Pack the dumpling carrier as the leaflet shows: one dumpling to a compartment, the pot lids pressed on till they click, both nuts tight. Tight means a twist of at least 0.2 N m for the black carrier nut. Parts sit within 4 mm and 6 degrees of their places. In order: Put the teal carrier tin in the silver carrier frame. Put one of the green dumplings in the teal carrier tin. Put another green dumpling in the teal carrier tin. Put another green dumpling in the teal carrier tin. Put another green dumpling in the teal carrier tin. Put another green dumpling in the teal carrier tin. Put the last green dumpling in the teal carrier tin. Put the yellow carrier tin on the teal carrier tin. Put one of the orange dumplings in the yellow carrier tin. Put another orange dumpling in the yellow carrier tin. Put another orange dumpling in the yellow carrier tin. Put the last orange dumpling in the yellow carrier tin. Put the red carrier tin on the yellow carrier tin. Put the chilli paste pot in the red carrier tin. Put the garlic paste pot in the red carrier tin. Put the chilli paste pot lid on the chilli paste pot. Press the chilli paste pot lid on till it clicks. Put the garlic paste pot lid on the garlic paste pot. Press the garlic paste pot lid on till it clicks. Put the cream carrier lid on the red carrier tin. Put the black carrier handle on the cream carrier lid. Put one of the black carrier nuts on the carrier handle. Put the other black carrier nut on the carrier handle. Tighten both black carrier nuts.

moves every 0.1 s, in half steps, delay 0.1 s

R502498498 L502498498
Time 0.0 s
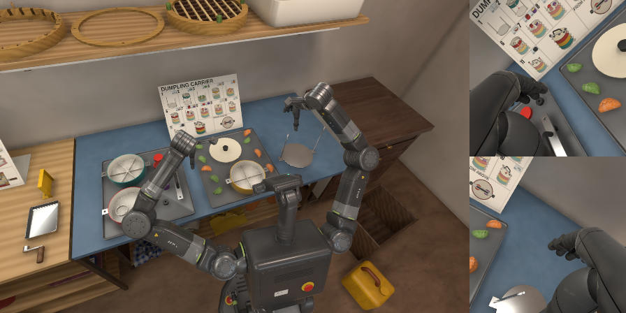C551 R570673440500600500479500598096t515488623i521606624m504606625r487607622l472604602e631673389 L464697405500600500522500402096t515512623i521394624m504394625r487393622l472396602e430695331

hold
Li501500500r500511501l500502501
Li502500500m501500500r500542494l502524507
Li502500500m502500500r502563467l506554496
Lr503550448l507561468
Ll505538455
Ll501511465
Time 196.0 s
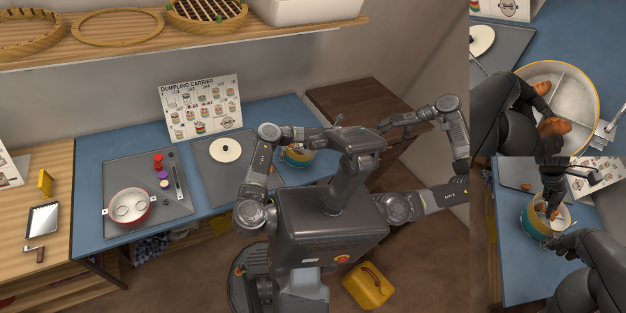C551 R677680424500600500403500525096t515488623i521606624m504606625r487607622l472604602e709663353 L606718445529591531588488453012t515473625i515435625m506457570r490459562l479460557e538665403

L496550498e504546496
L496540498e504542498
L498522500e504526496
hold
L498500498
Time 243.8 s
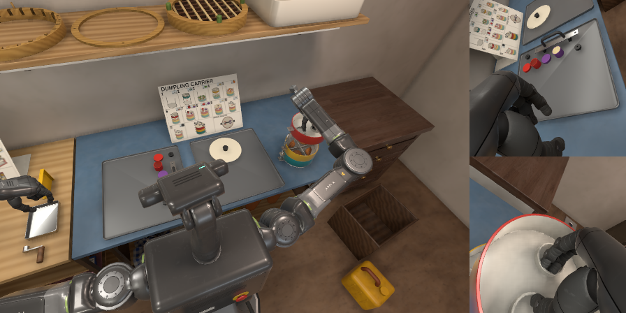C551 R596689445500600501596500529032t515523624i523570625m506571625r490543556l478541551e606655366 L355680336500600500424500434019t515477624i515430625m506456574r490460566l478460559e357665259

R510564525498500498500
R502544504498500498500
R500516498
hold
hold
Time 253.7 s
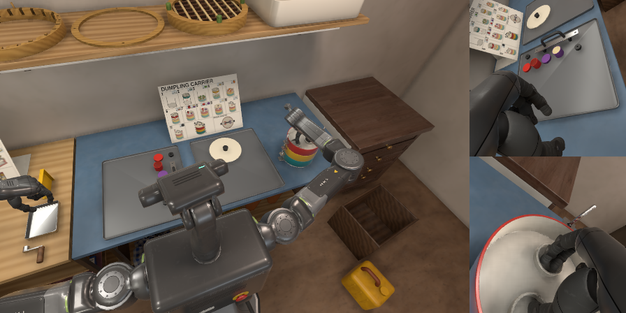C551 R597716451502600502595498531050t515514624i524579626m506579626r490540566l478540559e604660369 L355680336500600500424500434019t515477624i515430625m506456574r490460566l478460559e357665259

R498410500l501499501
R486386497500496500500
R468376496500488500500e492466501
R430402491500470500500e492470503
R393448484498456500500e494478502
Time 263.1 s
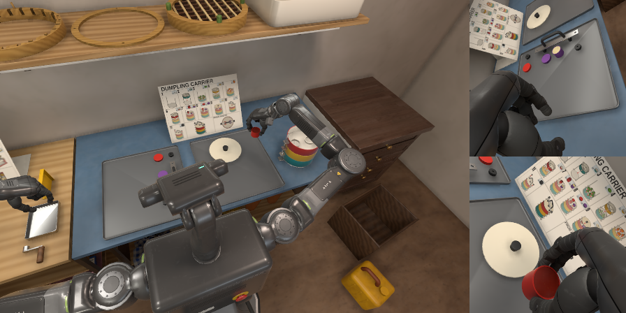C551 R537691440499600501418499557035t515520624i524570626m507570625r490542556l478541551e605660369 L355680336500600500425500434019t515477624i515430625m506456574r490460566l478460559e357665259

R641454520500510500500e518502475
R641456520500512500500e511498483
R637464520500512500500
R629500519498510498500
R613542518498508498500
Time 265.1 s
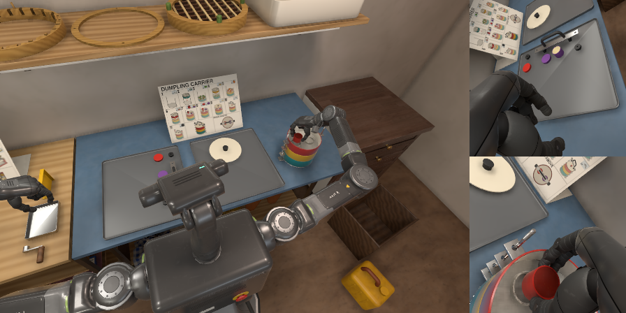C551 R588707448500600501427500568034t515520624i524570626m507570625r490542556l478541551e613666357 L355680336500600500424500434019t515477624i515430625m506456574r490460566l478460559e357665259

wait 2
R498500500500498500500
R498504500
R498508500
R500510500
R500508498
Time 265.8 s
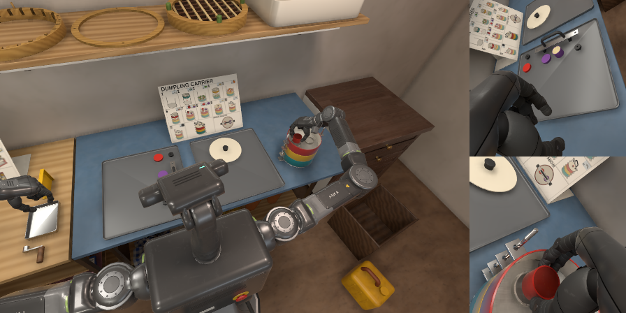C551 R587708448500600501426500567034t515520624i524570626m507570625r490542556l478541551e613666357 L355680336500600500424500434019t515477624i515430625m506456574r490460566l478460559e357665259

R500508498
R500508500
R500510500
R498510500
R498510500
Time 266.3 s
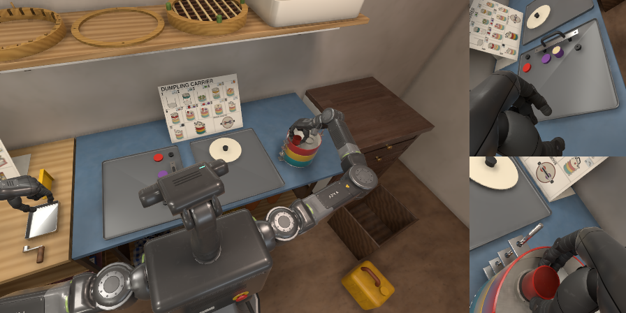C551 R588711448500600501426500567034t515520624i524570626m507570625r490542556l478541551e613667357 L355680336500600500424500434019t515477624i515430625m506456574r490460566l478460559e357665259

R500508500
R500508500
R500508500
R500508500
hold
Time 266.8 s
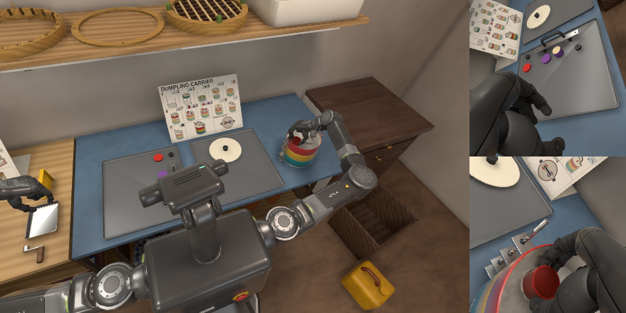C551 R587713448500600501426500567034t515520624i524570626m507570625r490542556l478541551e613667357 L355680336500600500424500434019t515477624i515430625m506456574r490460566l478460559e357665259

hold
hold
Rt501506499i500497499m499497499
Rt501500500i500499500m500499500
Rt500499500i500501500m500501500
Rt500499500i500502500m501502500
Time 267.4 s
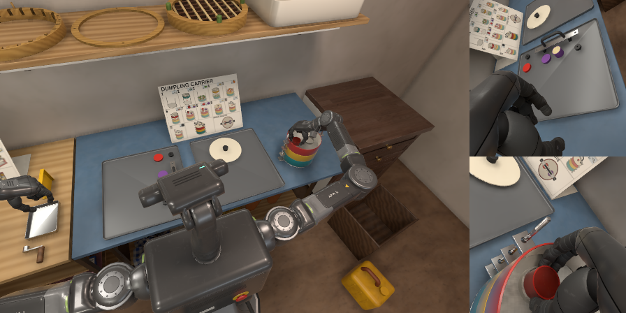C551 R587714448500600501426500567036t515519624i524570626m506570625r490542556l478541551e613667357 L355680336500600500424500434019t515477624i515430625m506456574r490460566l478460559e357665259

Rt500498500i500503500m500503500
Rt500497500i500503500m500503500
Rt500495500i500507500m500507500r500499504l500500502
Rt500497500l500499503
Rt500499500r500498504l501498506
Rt500501500r500499505
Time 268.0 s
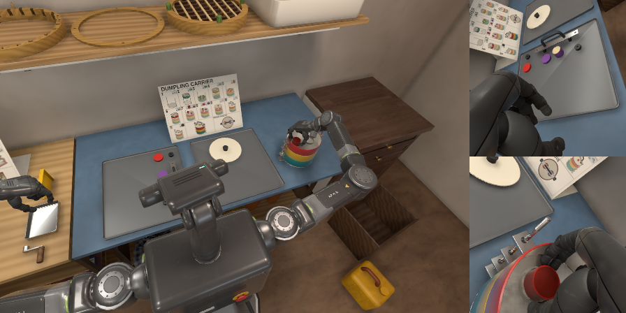C551 R587714448500600501426500567049t515514624i524578626m507578626r490541560l478541554e613667357 L355680336500600500424500434019t515477624i515430625m506456574r490460566l478460559e357665259

Rl500500503
Ri500500499r500501503l500500502
Rr500500502l500500502
Rr500500502
hold
R498496500t500498500i500504500m500502500
R498478500t500497500i500506500m500503500
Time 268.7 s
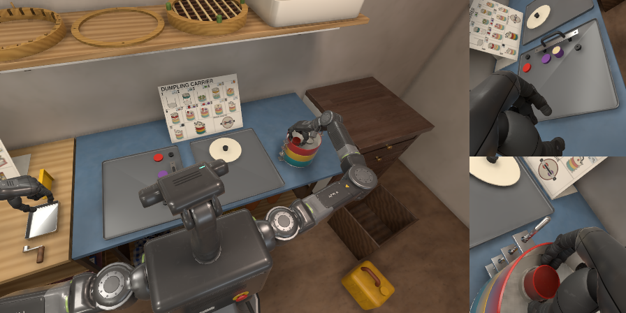C551 R588714448500600501426500567048t515515624i524577625m507579626r490540566l479540559e613667357 L355680336500600500424500434019t515477624i515430625m506456574r490460566l478460559e357665259

R498456500
R492430497i500505501
R478418492i500501501
R437432481i500499500
R396462468i500498500
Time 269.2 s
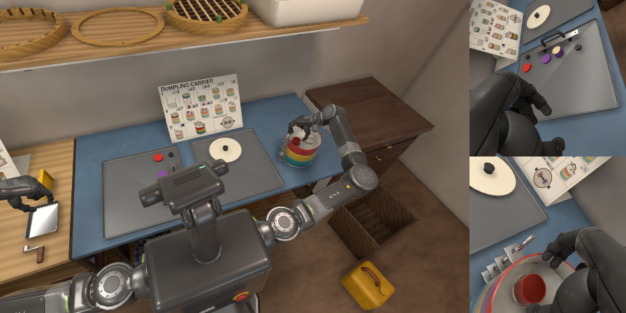C551 R586703447500600501426499567056t515512624i524584626m507582626r490540566l479540559e613666357 L355680336500600500424500434019t515477624i515430625m506456574r490460566l478460559e357665259

R369494458498502500500i500498500
R363510456i500499500
R361518454e495496508
R361520454500502502500e491490517
R361520456e484486529 Le500496496
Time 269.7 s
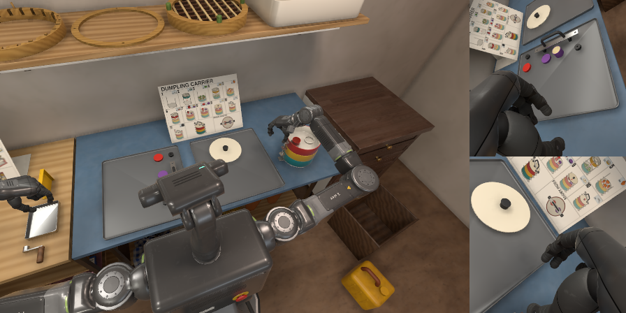C551 R557700438501600500427500568055t515512624i524582625m507582626r490540566l479540559e613666357 L355680336500600500424500434019t515477624i515430625m506456574r490460566l478460559e357665259

R363520456500502502500e475488542
R363518456500502500500e466486554
R365518456500504500500e458486559
R363518456e445480568
R361518456e432480573
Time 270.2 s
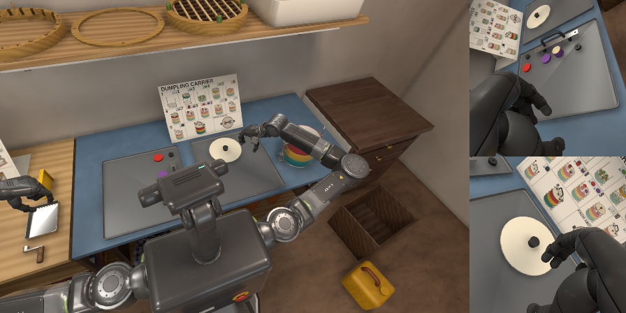C551 R523705427501600501428500570055t515512624i524582625m507582626r490540566l479540559e606662367 L355680336500600500425500434019t515477624i515430625m506456574r490460566l478460559e357665259

R363518456500502502500e418478576
R365520456
R365520454500504502500
R363518454
R365518456e369492563
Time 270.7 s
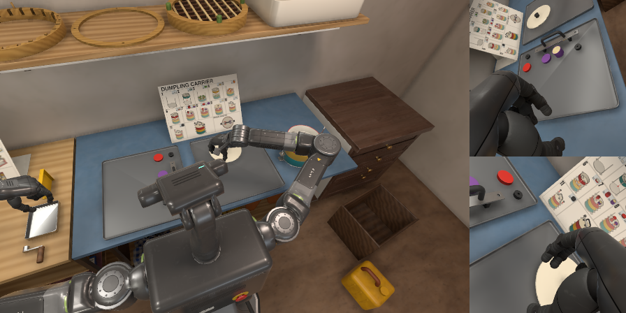C551 R489710416500600500429500571055t515512624i524582625m507582626r490540566l479540559e585658386 L355680336500600500424500434019t515477624i515430625m506456574r490460566l478460559e357665259

R363518456500502500500e360490554 Le500500500
R365518456500504500500e357498542
R367514454e358504528
R367520454e352506515
R373516457502502502500
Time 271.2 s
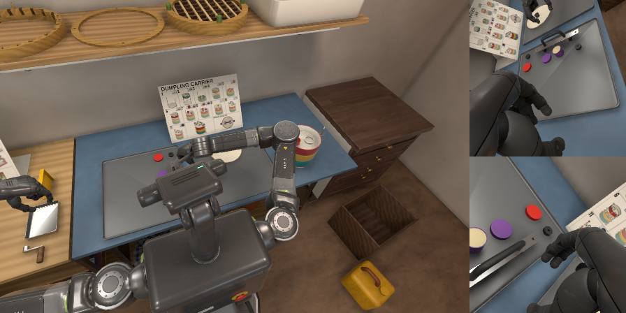C551 R455715405501600500431501573055t515512624i524582625m507582626r490540566l479540559e551657398 L354680336500600500425500434019t515477624i515430625m506456574r490460566l478460559e357665259

R394514464
R420510472
R459504485
R486500493
hold
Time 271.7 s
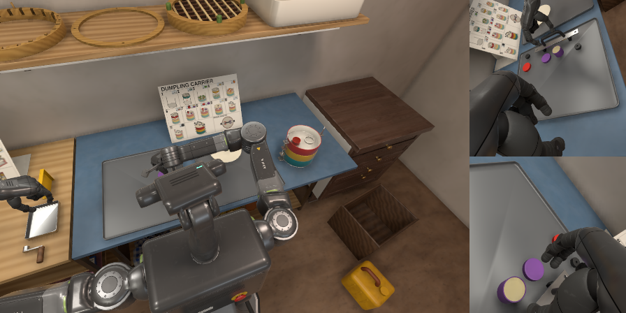C551 R431718397500600500432500573055t515512624i524582625m507582626r490540566l479540559e525659397 L354680336500600500424500434019t515477624i515430625m506456574r490460566l478460559e357665259

hold
hold
hold
hold
R506498498
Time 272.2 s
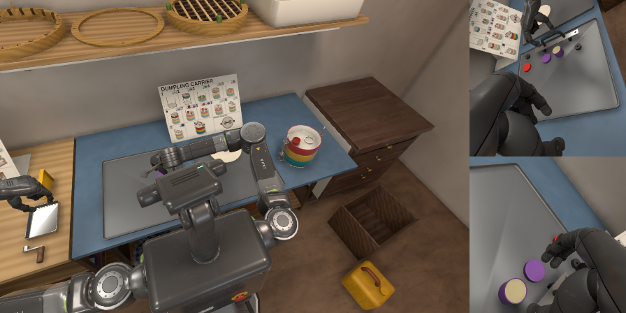C551 R431718397500600501432499573055t515512624i524582625m507582626r490540566l479540559e525660397 L354680336500600500424500434019t515477624i515430625m506456574r490460566l478460559e357665259

hold
hold
hold
hold
R498528498
R496560496e484528499
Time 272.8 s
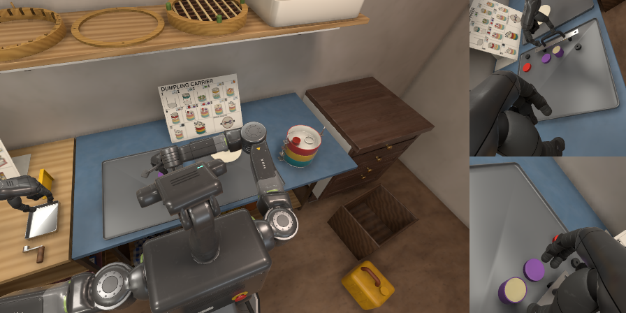C551 R432718397500600501432499573055t515512624i524582625m507582626r490540566l479540559e526660397 L354680336500600500424500434019t515477624i515430625m506456574r490460566l478460559e357665259

R496586494
R498582496
R500572496
R502550498
R502528498
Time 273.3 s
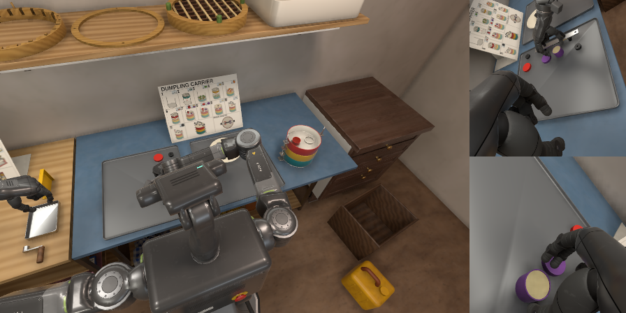C551 R430736396500600500432500573055t515512624i524582625m507582626r490540566l479540559e523669397 L354680336500600500424500434019t515477624i515430625m506456574r490460566l478460559e357665259

hold
hold
hold
Rt500503500i500497500m499497500
Rt500505500i500495500m499495500
Ri500495500m500495500
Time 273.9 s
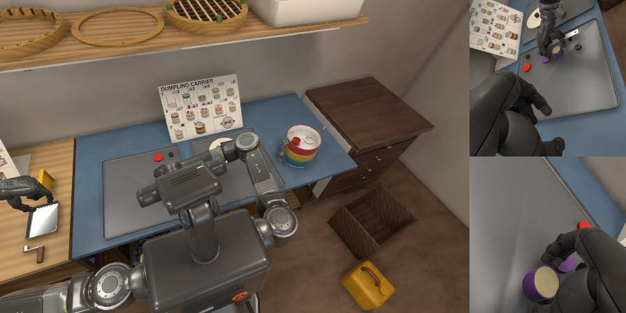C551 R430740396500600501432499573052t515513624i524580625m506580626r490540566l479540559e523672397 L354680336500600500424500434019t515477624i515430625m506456574r490460566l478460559e357665259

Rt500504500i500495500m500495500
Rt500504500i500495500m500495500
Rt500504500i500495500m500495500
Rt500504500i500495500m500494500
Rt500504500i500495500m500494500
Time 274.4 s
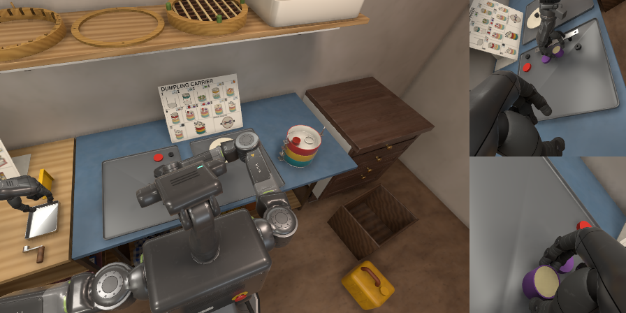C551 R430740396500600501432499573038t515519625i524572626m506572626r490540566l479540559e523672397 L354680336500600500424500434019t515477624i515430625m506456574r490460566l478460559e357665259

Rt500501500i500499500m500499500
Rt500506499i500498499m500498499r500500499
Rt501511498i499497499m500497498r500500497l500500498
Rt501513498i499495499m500495498
Rr500500497l501500497
Rt500512498i500493499m500493498r500500497
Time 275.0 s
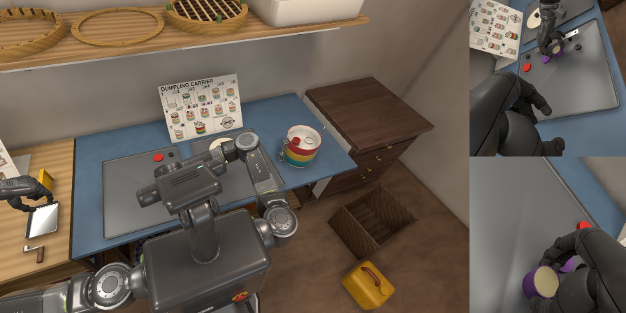C551 R430740396500600501432499573035t515521624i523571625m506571625r490540563l479540558e523672397 L354680336500600500424500434019t515477624i515430625m506456574r490460566l478460559e357665259

Rr500500497l501501498
Rr500500497l500500498
hold
Rr500501497l500500498
R502486500
R502466500l500501498e500474502
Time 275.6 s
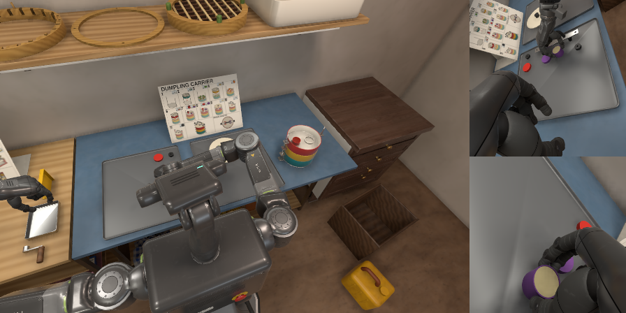C551 R430740396500600501432499573034t515521625i524570626m506570625r490540559l479540554e523672397 L354680336500600500424500434019t515477624i515430625m506456574r490460566l478460559e357665259

R504436500e504456502
R508410501r499501499l500501498e506442500
R528390506500502500500
R559386516
R594402529498502500500t501512497r500502499
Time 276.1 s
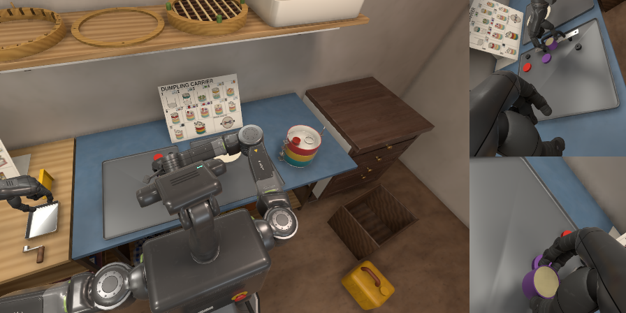C551 R432724396500600501432499573034t515521625i524570626m506570625r490541557l478541551e526662397 L354680336500600500424500434019t515477624i515430625m506456574r490460566l478460559e357665259

R623426539498504500500e624458499
R639452544 Le500500500
R645464547500504500500
R645470545500504498500
R645464547500504498500e642494456
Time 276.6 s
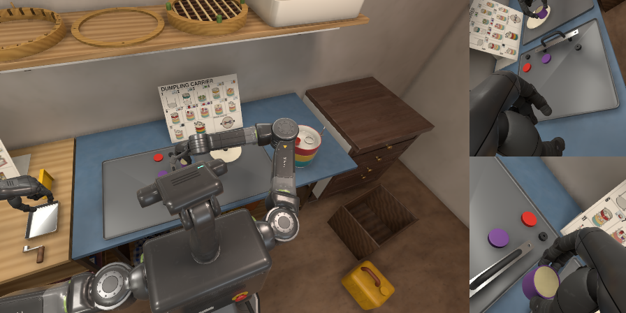C551 R460707406499600500434499575034t515521624i524570626m506570625r490543556l478541551e556654397 L355680336500600500424500434019t515477624i515430625m506456574r490460566l478460559e357665259

R647466547500504498500e636500446
R647466547500504500500e631506431
R645466545500504500500
R645466547500504500500
R645466547498504498500
